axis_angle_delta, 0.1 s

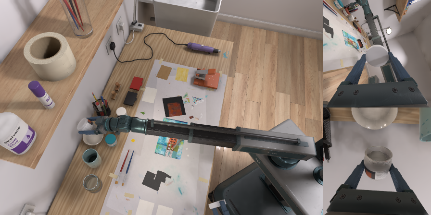R 821 -775 155, 73 -57 -38, 65 75 12, 66. L 487 -140 248, -26 -97 0, -25 7 97, 66. Camera 741 -158 1252, -25 -41 -88, -87 50 1

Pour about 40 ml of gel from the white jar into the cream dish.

right position: -0.1 0.0 1.0; rotation: -0.95 0.11 0.29 5.1; gripper: 5.6
left position: 0.0 0.0 0.0; rotation: -0.53 0.15 -0.83 0.1; gripper: 5.6
